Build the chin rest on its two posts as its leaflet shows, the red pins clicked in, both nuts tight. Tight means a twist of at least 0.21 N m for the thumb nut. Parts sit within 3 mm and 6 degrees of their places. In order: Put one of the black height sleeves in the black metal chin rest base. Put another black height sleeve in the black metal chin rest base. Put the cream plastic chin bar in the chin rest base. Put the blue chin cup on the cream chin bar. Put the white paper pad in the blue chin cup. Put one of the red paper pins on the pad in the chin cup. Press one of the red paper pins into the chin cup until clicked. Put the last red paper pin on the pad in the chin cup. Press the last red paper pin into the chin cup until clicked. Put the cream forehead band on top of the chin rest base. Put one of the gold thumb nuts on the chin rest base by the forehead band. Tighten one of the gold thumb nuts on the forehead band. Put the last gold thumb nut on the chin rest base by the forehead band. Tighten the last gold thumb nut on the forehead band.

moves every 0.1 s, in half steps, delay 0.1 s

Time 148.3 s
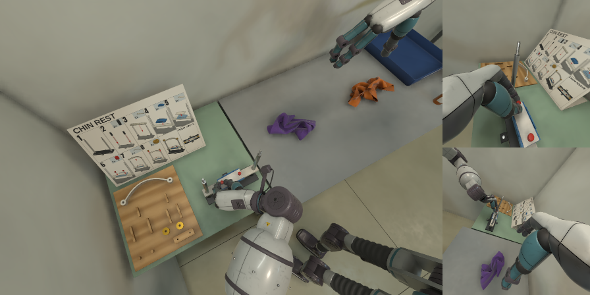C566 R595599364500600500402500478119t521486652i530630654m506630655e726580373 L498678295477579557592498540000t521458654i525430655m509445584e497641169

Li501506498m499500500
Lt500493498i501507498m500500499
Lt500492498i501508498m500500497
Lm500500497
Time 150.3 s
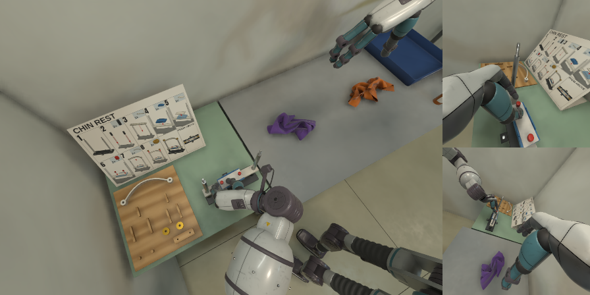C566 R595599364500600500402500478119t521486652i530630654m506630655e726580373 L498675295477579557592498540012t521467653i523422655m509446591e497640169

L515484507t500495500i501506500
L510492505t500495500i501506500
L504498502t500495500i501507500
Lt500495500i501506500
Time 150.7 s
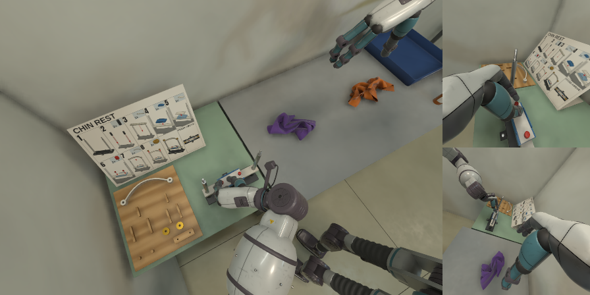C566 R595599364500600500402500478119t521486652i530630654m506630655e726580373 L500673296476579557592498540003t521460653i524428655m509445593e497641171

Lt500495500i501507500
Lt500495500
Lt500495500
Lt500495500
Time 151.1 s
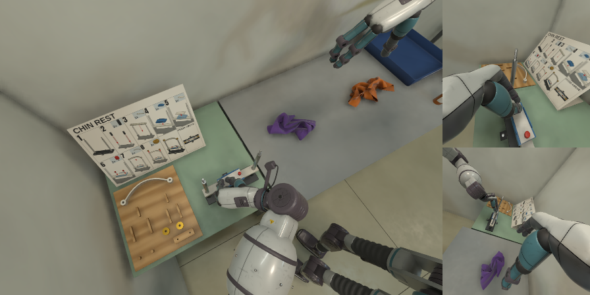C566 R595599364500600500402500478119t521486652i530630654m506630655e726580373 L500673296477579557592498540000t521454653i525435655m509445593e497641171

L498502500t500495500
L498504500t500499499i500502499e494492497
L498506500t501494498i501507498m500500499e496494496
L498504500m500501496
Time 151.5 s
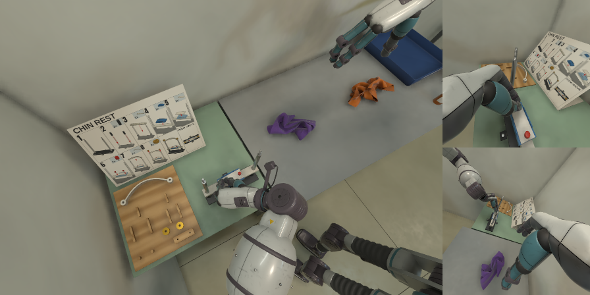C566 R595599364500600500402500478119t521486652i530630654m506630655e726580373 L499674296477579557592498540000t521452653i525435655m509445593e497640171

L500506500t500496499i500504499
L500506500m500500496
L500508500m500500496
L500510500
